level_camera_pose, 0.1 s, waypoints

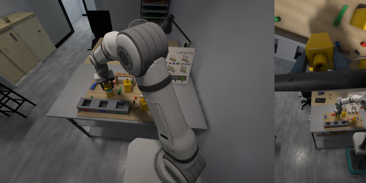R -195 544 471, 1 100 0, 93 -1 36, 50. Base. Camera 1489, 0 78 63, 100 0 0
R451636368501600500593499536050 B500500500

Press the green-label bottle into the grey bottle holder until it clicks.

R461633355501600499599499511040
